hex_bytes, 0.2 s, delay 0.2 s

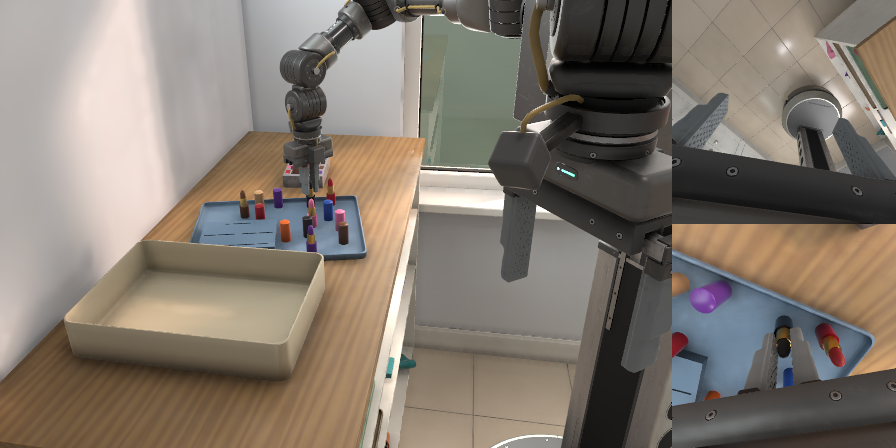R -80 604 1363, 0 100 0, 78 0 62, 15. L 162 259 370, 0 100 0, -43 0 90, 110. Base. Camera 1519, -1 46 89, 100 3 0

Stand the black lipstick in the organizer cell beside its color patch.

808805692800800800EB3800800800800800800000800800800
